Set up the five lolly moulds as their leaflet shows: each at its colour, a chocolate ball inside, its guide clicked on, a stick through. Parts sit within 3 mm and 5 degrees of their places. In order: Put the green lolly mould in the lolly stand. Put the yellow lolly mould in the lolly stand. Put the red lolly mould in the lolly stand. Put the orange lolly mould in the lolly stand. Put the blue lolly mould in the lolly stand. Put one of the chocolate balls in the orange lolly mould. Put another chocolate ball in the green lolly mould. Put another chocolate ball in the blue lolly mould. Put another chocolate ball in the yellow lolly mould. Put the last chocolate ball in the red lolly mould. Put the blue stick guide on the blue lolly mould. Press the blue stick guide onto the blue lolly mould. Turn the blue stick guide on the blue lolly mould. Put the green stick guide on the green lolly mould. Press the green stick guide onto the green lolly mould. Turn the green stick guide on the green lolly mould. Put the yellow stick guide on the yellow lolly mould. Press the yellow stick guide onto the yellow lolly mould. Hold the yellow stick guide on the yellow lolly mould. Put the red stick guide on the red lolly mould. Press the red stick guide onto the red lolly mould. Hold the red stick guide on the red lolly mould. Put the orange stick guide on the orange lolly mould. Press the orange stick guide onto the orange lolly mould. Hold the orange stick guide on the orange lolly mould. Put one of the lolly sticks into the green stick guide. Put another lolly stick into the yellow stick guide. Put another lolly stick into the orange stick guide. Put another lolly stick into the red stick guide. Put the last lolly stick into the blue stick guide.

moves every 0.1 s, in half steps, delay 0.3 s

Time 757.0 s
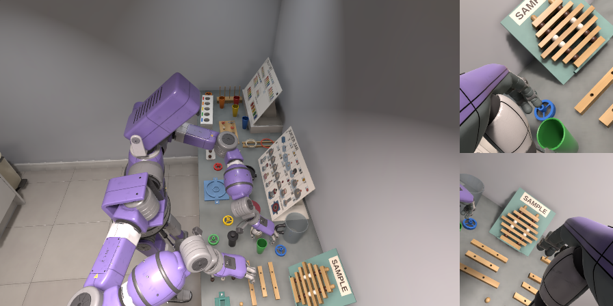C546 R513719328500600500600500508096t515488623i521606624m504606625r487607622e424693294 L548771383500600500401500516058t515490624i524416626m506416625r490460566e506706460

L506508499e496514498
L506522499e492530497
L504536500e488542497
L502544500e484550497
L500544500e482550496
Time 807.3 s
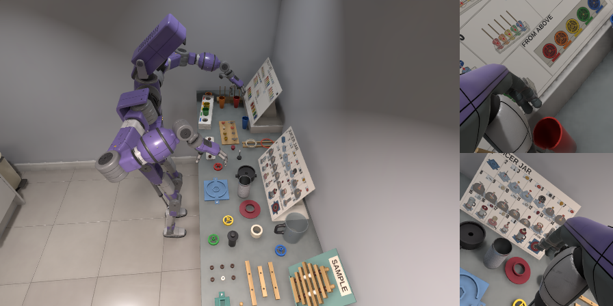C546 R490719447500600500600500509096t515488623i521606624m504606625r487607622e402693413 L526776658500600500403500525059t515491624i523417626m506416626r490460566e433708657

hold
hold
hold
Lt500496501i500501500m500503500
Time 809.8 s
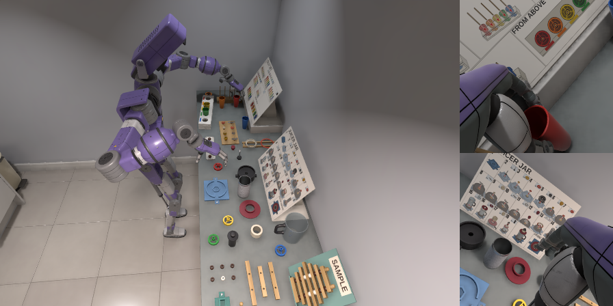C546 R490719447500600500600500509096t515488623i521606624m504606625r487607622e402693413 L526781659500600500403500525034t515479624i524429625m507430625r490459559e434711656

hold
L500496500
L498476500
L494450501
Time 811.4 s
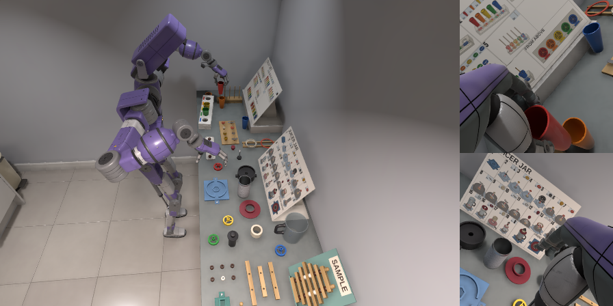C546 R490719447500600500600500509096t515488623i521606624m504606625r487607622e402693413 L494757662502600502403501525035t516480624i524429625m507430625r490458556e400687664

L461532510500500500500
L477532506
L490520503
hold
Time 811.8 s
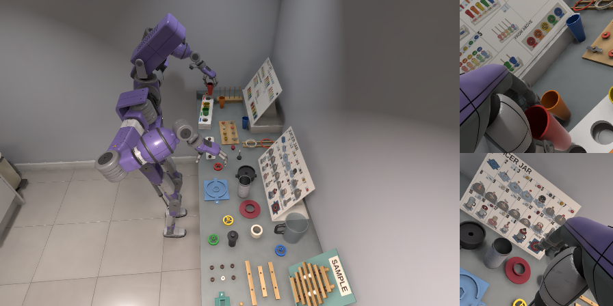C546 R490719447500600500600500509096t515488623i521606624m504606625r487607622e402692412 L477762664502600502403502525035t516480624i524429625m507430625r490458556e388680662

hold
hold
L500520500
L502540502502500500500
L502554502
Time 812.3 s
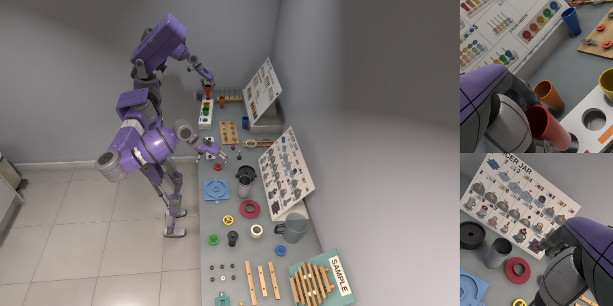C546 R490719447500600500600500509096t515488623i521606624m504606625r487607622e402692412 L474766665503600502403502525035t516480624i524429625m507430625r490458556e387680662

L500552500
L500546500
L500538500
L500526500
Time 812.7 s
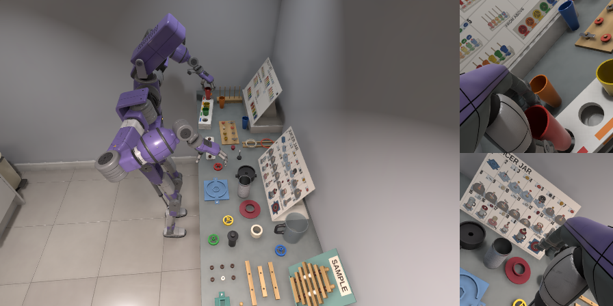C546 R490719447500600500600500509096t515488623i521606624m504606625r487607622e402692412 L474773665502600503403502525035t516480624i524429625m507430625r490458556e390683662

L498516500
L500508500
hold
L500500500
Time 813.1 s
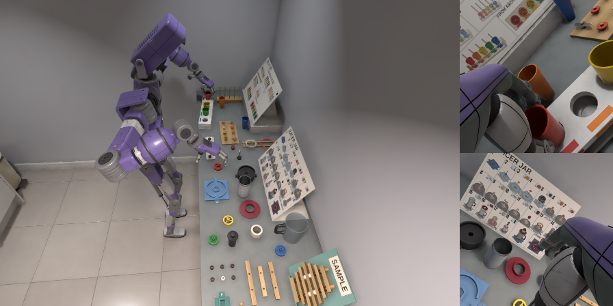C546 R490719447500600500600500509096t515488623i521606624m504606625r487607622e402692412 L474781665502600503403502525035t516480624i524429625m507430625r490458556e393686663

hold
Lt500489498i499506499m500506498r500499500
Lt500496500i500502500m500502500r500499500
Lt500501500i500499500m500499500r500501500
Lt500501500i500499500m500499500r500501500
Lt500501500i500498500m500498500
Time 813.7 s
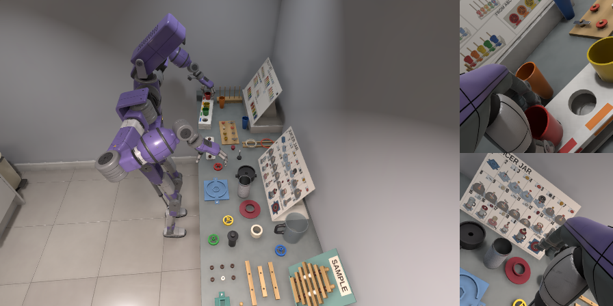C546 R490719447500600500600500509096t515488623i521606624m504606625r487607622e402692412 L474782665502600503403502525035t516480624i524429625m507430625r490457556e394687663

Lt500502500i500497500m500498500
Lt500505500i500494500m500493500r500500502
Lt500509500i500490500m500489500r500501505
Lt499506500r500502507
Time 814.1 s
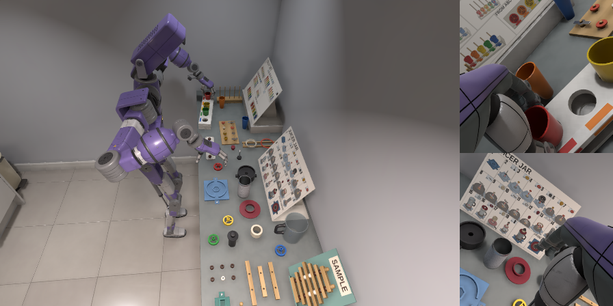C546 R490719447500600500600500509096t515488623i521606624m504606625r487607622e402692412 L474782665502600503403502525039t516482625i524427626m507428625r490458556e394687663

Lm500495500r500502506
Lr500501505
Lr500500503
hold
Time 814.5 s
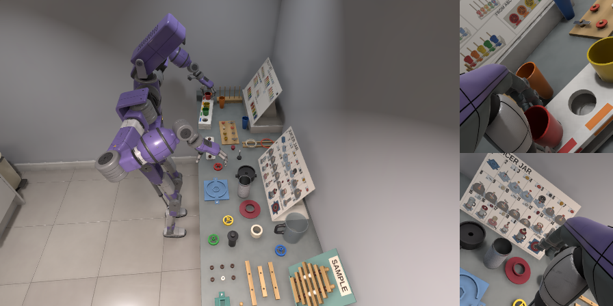C546 R490719447500600500600500509096t515488623i521606624m504606625r487607622e402692412 L474782665502600503403502525056t516489625i524418626m507418626r490459561e394687663

hold
L500498500
hold
L500496500
L500478500
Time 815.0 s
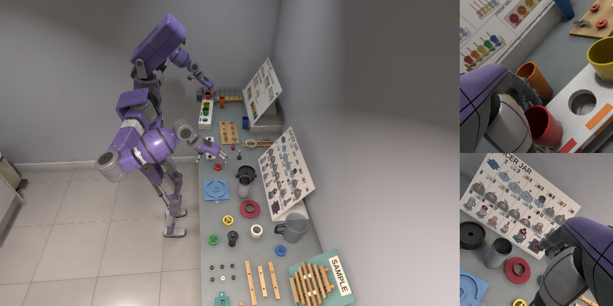C546 R490719447500600500600500509096t515488623i521606624m504606625r487607622e402692412 L474782665502600503403502525058t515490625i524417626m507417626r490460565e394687663

L504456498
L525444492
L550446485498500502500
L577462474
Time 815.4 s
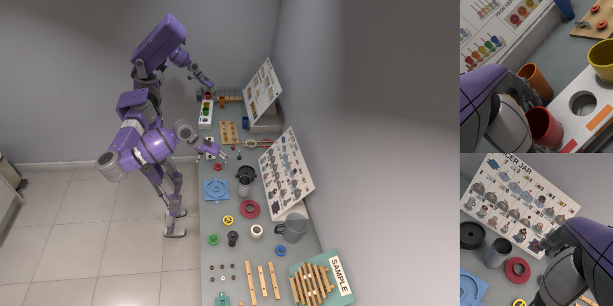C546 R490719447500600500600500509096t515488623i521606624m504606625r487607622e402692412 L474780665502600503403502525058t515490625i524417626m507417626r490460566e393686663

L592480467496500504500
L592488465
L577490474
L550506483500500500500
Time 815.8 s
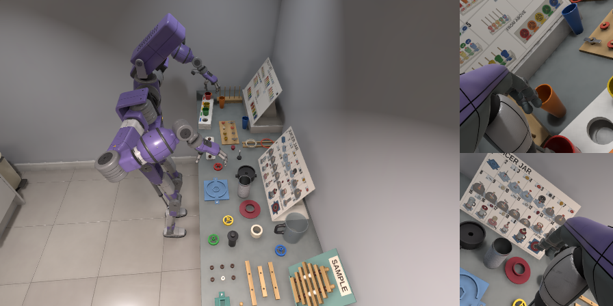C546 R490719447500600500600500509096t515488623i521606624m504606625r487607622e402692412 L483770662502600502403501525058t515490625i524417626m507417626r490460566e395685663

L527522491
L509522495
hold
L500502500
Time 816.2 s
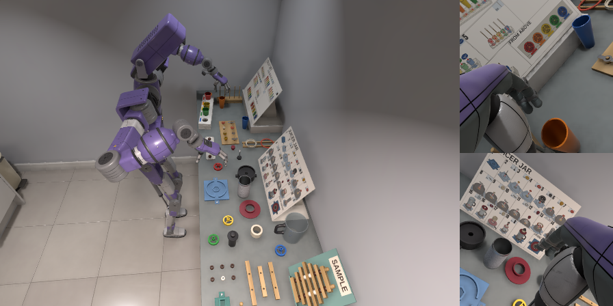C546 R490719447500600500600500509096t515488623i521606624m504606625r487607622e402692412 L498768656500600501403500525058t515490625i524417626m507417626r490460566e407693664

L500500500
L500504500
L500524500
L500548502
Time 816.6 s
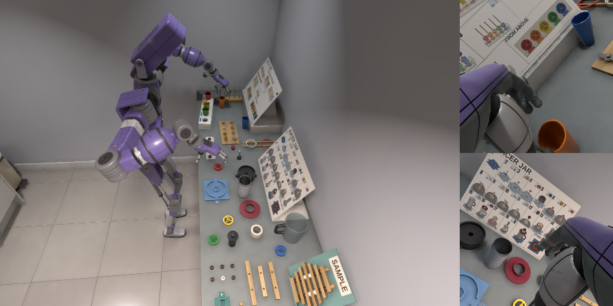C546 R490719447500600500600500509096t515488623i521606624m504606625r487607622e402692412 L499771656500600501403500525058t515490625i524417626m507417626r490460566e408694664

L500554500
L500546500
L500530500
L500522500
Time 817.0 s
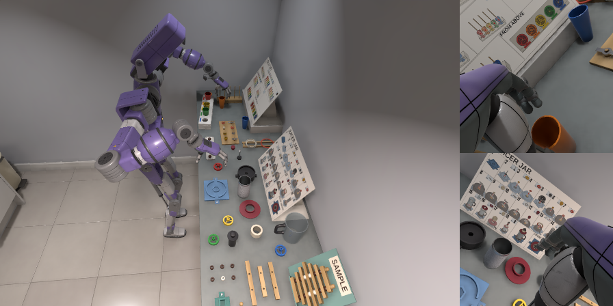C546 R490719447500600500600500509096t515488623i521606624m504606625r487607622e402692412 L499778656500600500403500525058t515490625i524417626m507417626r490460566e410696664

hold
L500504500
hold
hold
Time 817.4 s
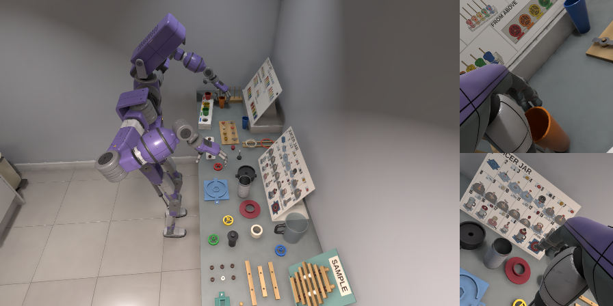C546 R490719447500600500600500509096t515488623i521606624m504606625r487607622e402692412 L500784655500600500403500525058t515490625i524417626m507417626r490460566e412699663

Lt500495500i500505500m500505500
hold
Li500505500m500505500
Lt500496500i500505500m500506500
Lt500496500i500506500m500506500
Lt500496500i500506500m500506500
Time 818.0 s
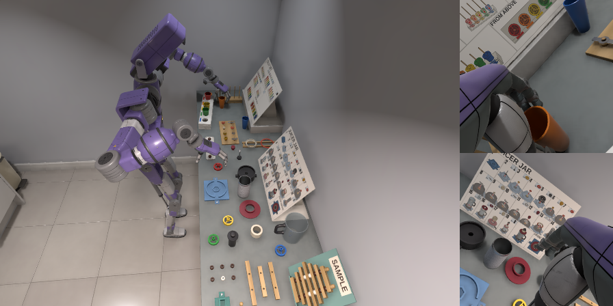C546 R490719447500600500600500509096t515488623i521606624m504606625r487607622e402692412 L499784656500600501403500525051t515487625i524420626m507420626r490460566e412699663

Lt500496500i500506500m500506500
Lt500495500i500506500m500506500
Lt500499500i499501500m500501500
Lt500493499i499502499m499503499
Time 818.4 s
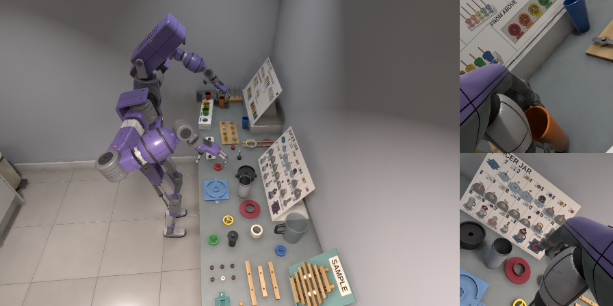C546 R490719447500600500600500509096t515488623i521606624m504606625r487607622e402692412 L499784656500600501403500525040t515482625i524427626m507427626r490460566e412699663

Lt501487498i499505499m499505498r500500497
Lt501484497i499507498m500507497
L500496500r500500497
L500490500t501484496i499509498m500509497r500500497
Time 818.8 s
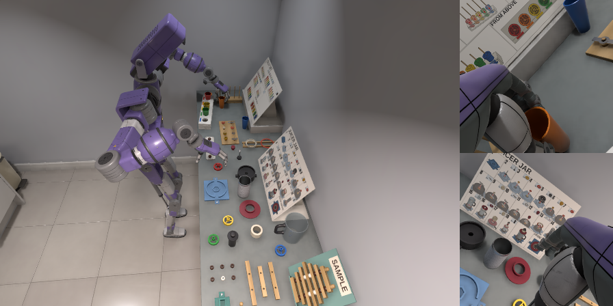C546 R490719447500600500600500509096t515488623i521606624m504606625r487607622e402692412 L499784656500600501403500525037t515482625i524429626m506430626r490460566e412699663

L500482500t501484497
L500474500r500500497
L502476500
L502486500t500484497m500508498r500499497
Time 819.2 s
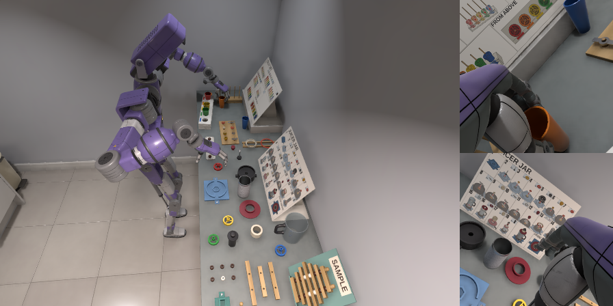C546 R490719447500600500600500509096t515488623i521606624m504606625r487607622e402692412 L499783656500600501403500525035t515480624i524430625m506430625r490460562e412699663

hold
hold
L496474500t501484497r500499499
L490448497498500500500
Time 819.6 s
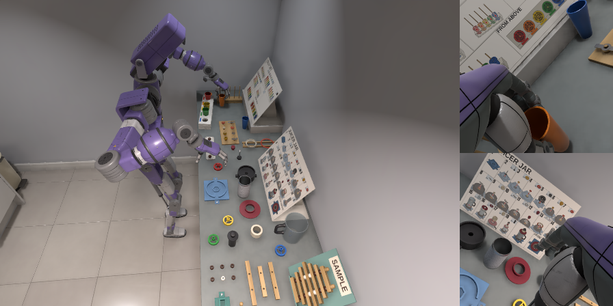C546 R490719447500600500600500509096t515488623i521606624m504606625r487607622e402692412 L500779656500600501403500525035t515481624i524431625m506431625r490460558e411697663

L471434489
L446438478r500499499
L422452472
L410466471e421446490
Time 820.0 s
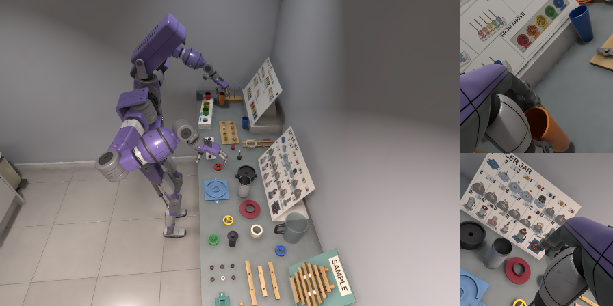C546 R490719447500600500600500509096t515488623i521606624m504606625r487607622e402692412 L499774655500600500403500525035t515480624i524431625m506431626r490458556e408695664

L414482477
L429492487
L452510493
L474524497
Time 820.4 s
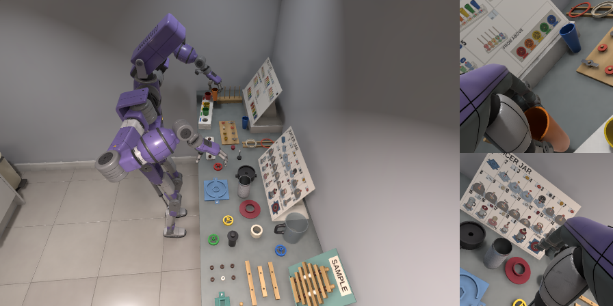C546 R490719447500600500600500509096t515488623i521606624m504606625r487607622e402692412 L485763651500600500403500525035t515480624i524431625m506431626r490457556e395684663

L490524499
hold
hold
hold
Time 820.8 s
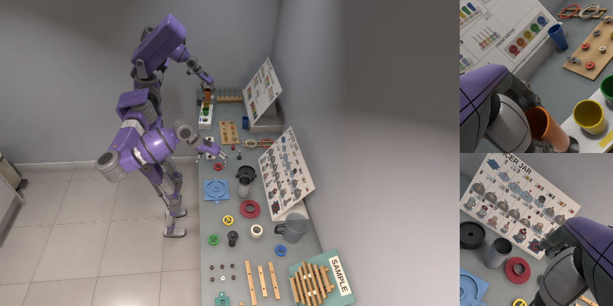C546 R490719447500600500600500509096t515488623i521606624m504606625r487607622e402692412 L474765649501600500403501525035t515480624i524431625m506431626r490457556e387679661

L502520498
L502540498502500500500
L500554500
L500554500
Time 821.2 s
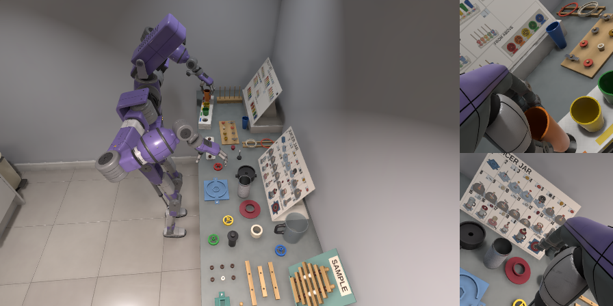C546 R490719447500600500600500509096t515488623i521606624m504606625r487607622e402692412 L473766649500600500403500525035t515480624i524431625m506431626r490457556e387679661

L500548500
L500538500
L500526502
L500516502
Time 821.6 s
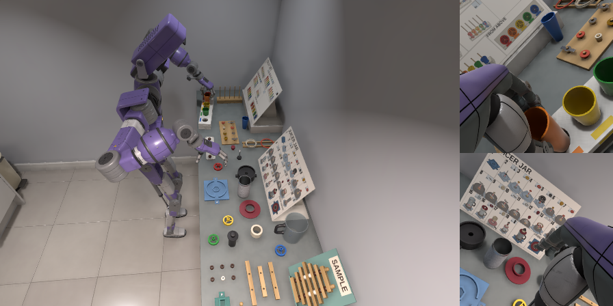C546 R490719447500600500600500509096t515488623i521606624m504606625r487607622e402692412 L474775649500600500403500525035t515480624i524431625m506431626r490457556e392683663

hold
hold
hold
Lt501492499i500504500m500504499
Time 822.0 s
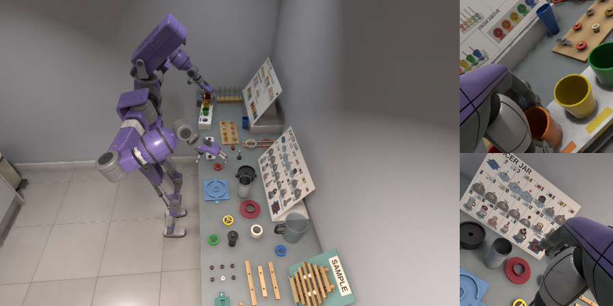C546 R490719447500600500600500509096t515488623i521606624m504606625r487607622e402692412 L474781649500600500403500525035t515480624i524431625m506431626r490457556e395685663

Lt499500500i500501500m500501500
Lt500501500i500499500m500499500
Lt500501500i500498500m500498500
Lt500501500i500497500m500498500
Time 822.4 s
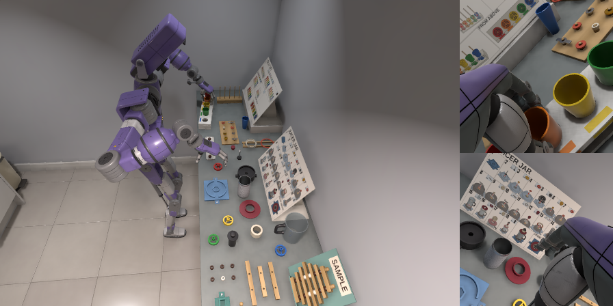C546 R490719447500600500600500509096t515488623i521606624m504606625r487607622e402692412 L474782649500600500403500525036t515481625i524430626m506430626r490457556e395685663

Lt500502500i500497500m500497500
Lt500507500i500491500m500490500r500501504
Lt500508500i499489500m500488500r500503506
Lt501505500r500502507
Lr500501506
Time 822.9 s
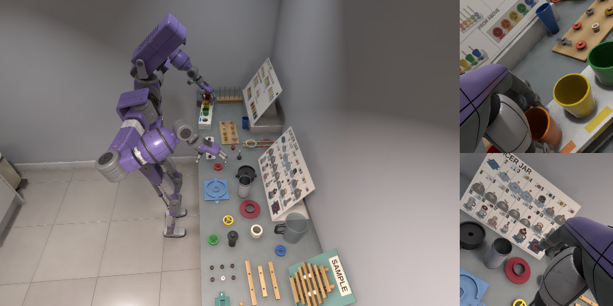C546 R490719447500600500600500509096t515488623i521606624m504606625r487607622e402692412 L474782649500600501403500525041t514483625i524427626m506427626r490457556e395685663

hold
Lr500500502
Lr500500501
hold
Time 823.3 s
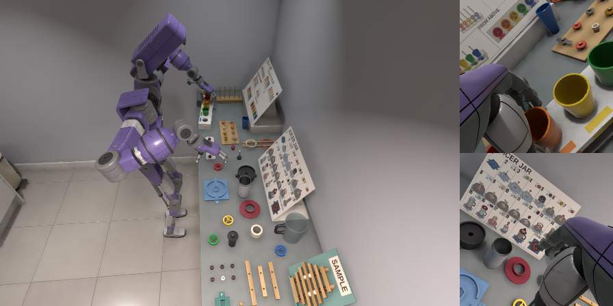C546 R490719447500600500600500509096t515488623i521606624m504606625r487607622e402692412 L474782649500600501403500525059t515490625i523416626m506416626r490460563e395685663

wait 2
L500486500
L498464500
L509444493500506500500
L524438482500518500500
L548444467500530500500
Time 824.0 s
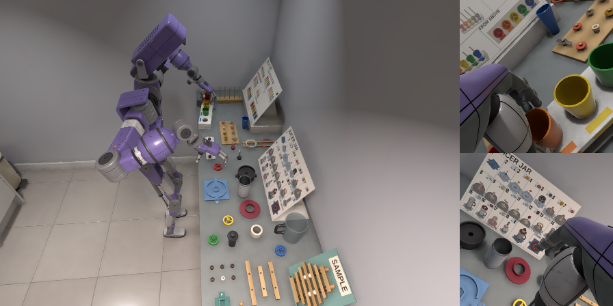C546 R490719447500600500600500509096t515488623i521606624m504606625r487607622e402692412 L474780649500600500403500525059t515490625i523416626m506416626r490460566e394685663

L569464453500536500500
L584484442500538500500
L591494437500540500500
L589496437500540500500
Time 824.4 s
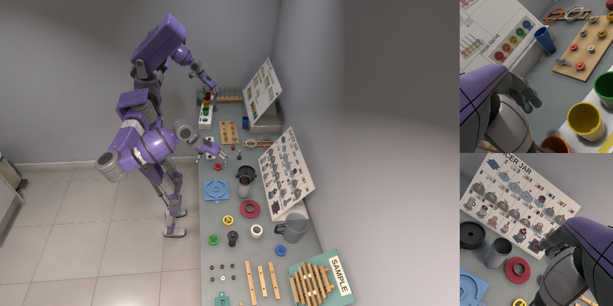C546 R490719447500600500600500509096t515488623i521606624m504606625r487607622e402692412 L480768644500600501408500539059t515490625i523416626m506416626r490460566e393683663

L589498435500540500500
L587498436500538500500
L587500436500540500500e607544475
L587500434500540500500e610536465
